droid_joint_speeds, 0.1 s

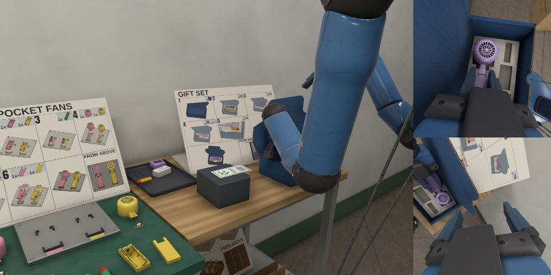R joints -6 19 121 17 -103 -79, 586 -101 253, 54 34 -77, 83 -4 56, 94. L joints -13 5 101 27 -81 -59, 513 15 45, 27 -52 -81, -94 -31 -12, 30. Torso joints 671. Base. Camera -407 651 468, 90 -32 -31, -33 -94 2

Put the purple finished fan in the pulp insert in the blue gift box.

[0.00, 0.00, 0.01, 0.00, -0.01, 0.00, 0.00, 0.02, 0.03, 0.62, -0.05, -0.50, 0.38, 0.52, -0.001, 0.000, 0.000, 0.00]
